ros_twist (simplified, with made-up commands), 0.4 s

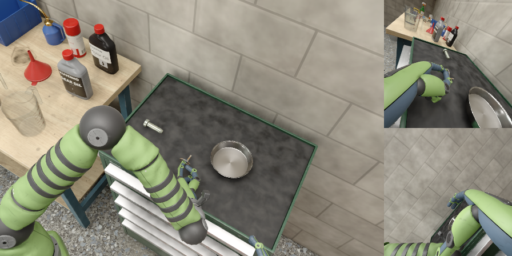R 578 -1 256, -15 98 -11, 99 16 6, 118, tips 15 -28 141, 23 110 144, 6 110 144. L 626 304 28, 68 49 -54, 62 -78 7, 0, tips 35 -91 108, 30 -119 144, 5 -30 67. Camera 400 -144 1031, 20 53 -82, 96 -26 7

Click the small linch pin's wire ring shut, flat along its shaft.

right_twist: {linear: {x: 0.000, y: -0.001, z: 0.000}, angular: {x: 0.00, y: 0.00, z: 0.00}}
right_gripper: {position: 0.118}
right_thumb: {thumb_x: 0.000, thumb_y: 0.000, thumb_z: 0.000}
right_index: {index_x: 0.000, index_y: 0.000, index_z: 0.000}
right_middle: {middle_x: 0.000, middle_y: 0.000, middle_z: 0.000}
left_twist: {linear: {x: 0.021, y: 0.022, z: -0.031}, angular: {x: -0.14, y: 0.14, z: 0.01}}
left_gripper: {position: 0.000}
left_thumb: {thumb_x: 0.000, thumb_y: 0.000, thumb_z: 0.000}
left_index: {index_x: 0.000, index_y: 0.000, index_z: 0.000}
left_middle: {middle_x: 0.000, middle_y: 0.000, middle_z: 0.000}
